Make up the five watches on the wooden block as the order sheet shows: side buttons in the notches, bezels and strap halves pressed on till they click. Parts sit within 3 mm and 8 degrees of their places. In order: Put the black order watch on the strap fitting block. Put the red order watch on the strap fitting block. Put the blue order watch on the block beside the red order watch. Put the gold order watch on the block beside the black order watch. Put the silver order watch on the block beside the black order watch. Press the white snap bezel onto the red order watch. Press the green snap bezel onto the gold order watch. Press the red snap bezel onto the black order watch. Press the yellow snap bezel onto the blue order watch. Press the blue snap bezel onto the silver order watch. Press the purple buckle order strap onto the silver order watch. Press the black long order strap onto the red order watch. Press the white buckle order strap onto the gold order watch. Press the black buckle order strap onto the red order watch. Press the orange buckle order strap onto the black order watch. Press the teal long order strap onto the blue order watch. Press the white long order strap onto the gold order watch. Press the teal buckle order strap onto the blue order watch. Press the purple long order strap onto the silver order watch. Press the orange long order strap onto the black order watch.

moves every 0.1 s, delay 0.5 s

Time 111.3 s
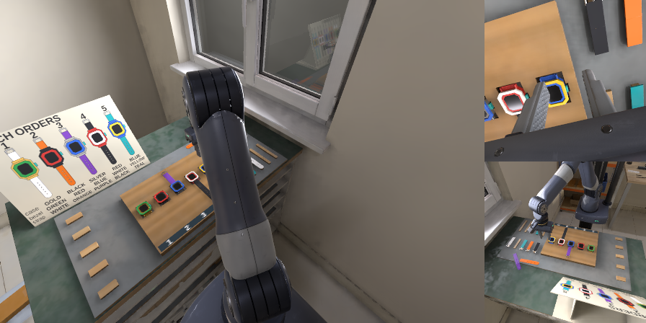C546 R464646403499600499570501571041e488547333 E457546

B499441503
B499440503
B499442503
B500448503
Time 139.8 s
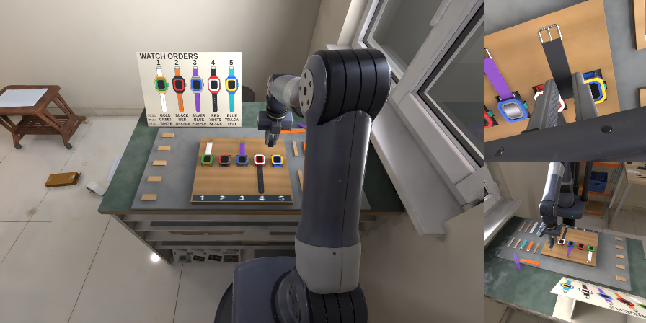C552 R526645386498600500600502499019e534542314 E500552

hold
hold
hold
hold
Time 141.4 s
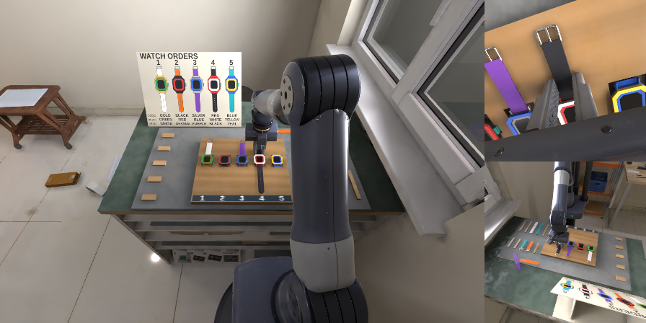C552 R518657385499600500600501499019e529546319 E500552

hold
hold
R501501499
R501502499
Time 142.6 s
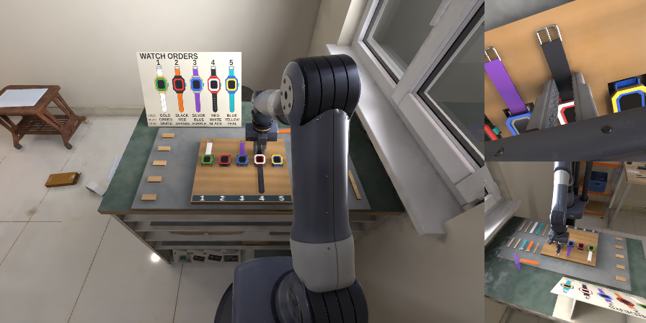C552 R518657385499600500600501499019e529546319 E500552

hold
hold
hold
hold
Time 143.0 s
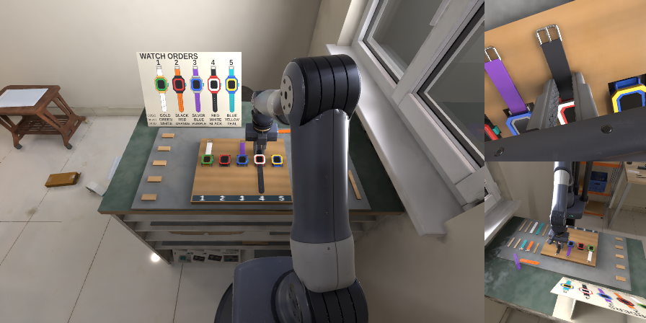C552 R518657385499600500600501499022e529546319 E500552

R505487499
R513477500
R534481502
R554492503
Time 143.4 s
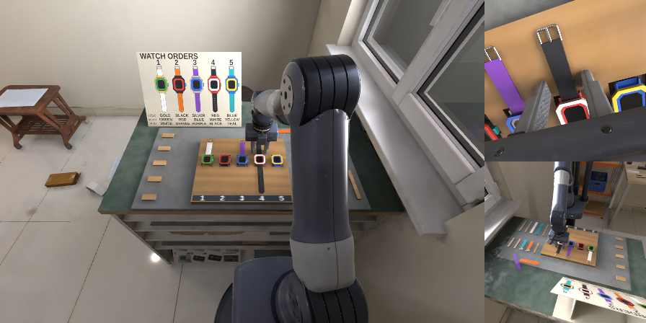C552 R518657385499600500600501499038e529546319 E500552

R563498504
R564499504
R562499504500500499500
R555500503
R543502502
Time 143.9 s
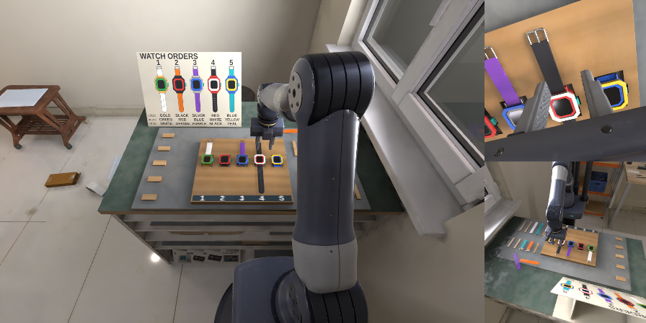C552 R525650386499600500600501499038e533543316 E500552

R532502501
R516501500
R505500500
hold
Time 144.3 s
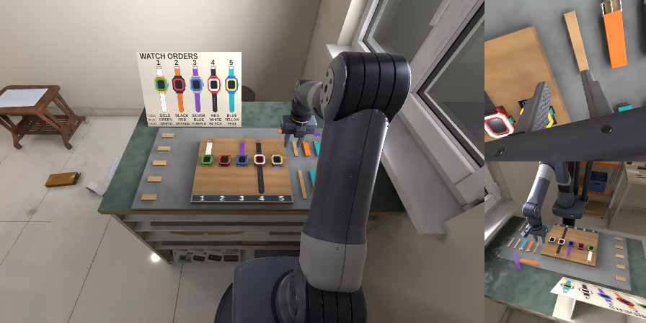C552 R552650387499600500600501499038e545544317 E500552

hold
R501512498500500500496
R501522498
R501522499
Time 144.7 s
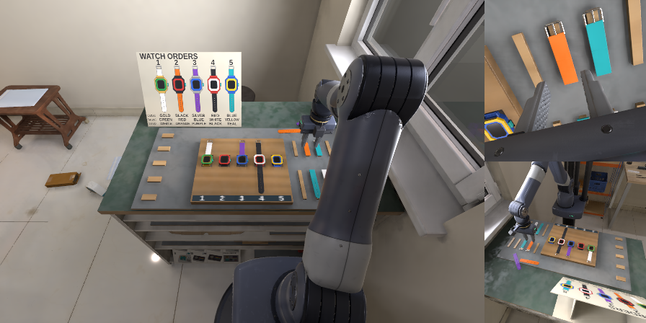C552 R566651388500600500600500499038e551546318 E500552

R500514500
R500507499
hold
hold
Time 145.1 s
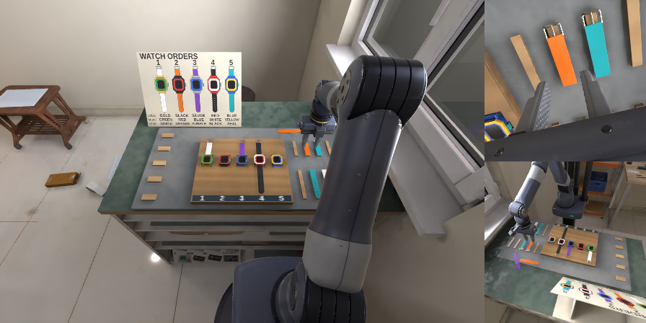C552 R567653388500600500600500499034e552547320 E500552

R500499499500500499477
hold
R500499499
hold
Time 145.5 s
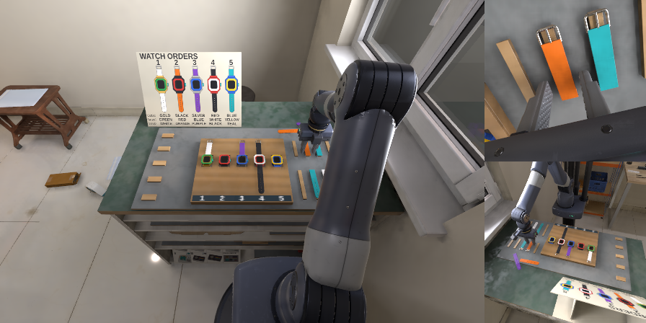C552 R567660388500600500600500499034e552550322 E500552

hold
hold
hold
hold
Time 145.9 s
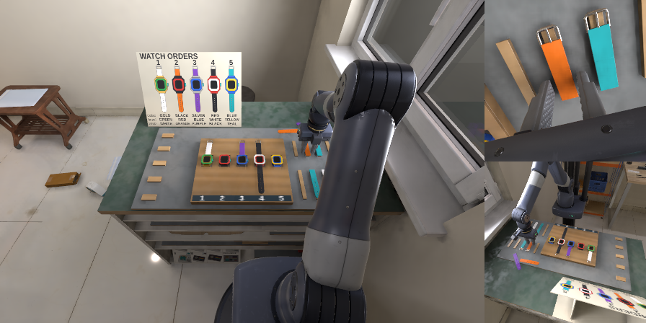C552 R567660388501600500600499499024e552549322 E500552

R500489499
R499478499
R493467499
R483463499
R465472498
R449486497
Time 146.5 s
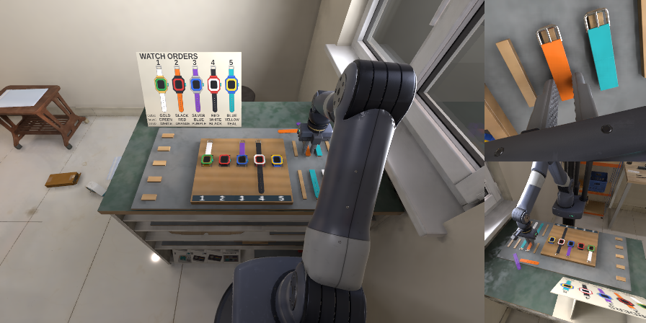C552 R567659388501600500600499499019e552549322 E500552

R440495497
R439499497500500501500
R439500497
R439499497
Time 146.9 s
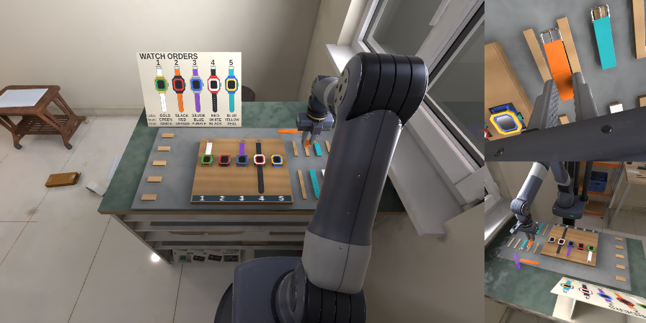C552 R562646388501600500600499499019e549544317 E500552

R439499497
R441499497
R439500496
R441501497
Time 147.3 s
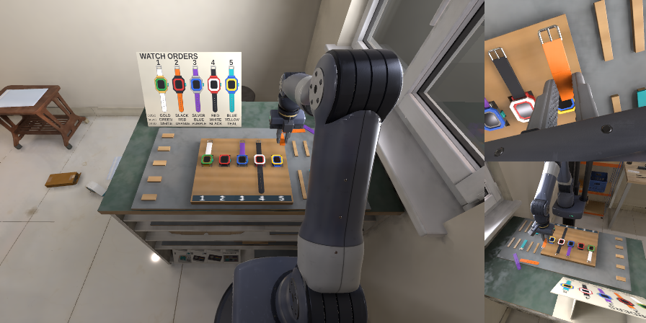C552 R536644387501600500600499499019e538542314 E500552

R447507498500499501500
R457515497
R472521498500500501500
R486522499
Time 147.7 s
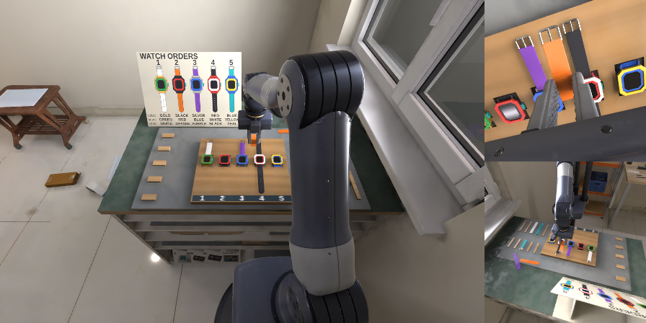C552 R509644386501600500600499499019e527543315 E500552

R495514499
hold
hold
hold
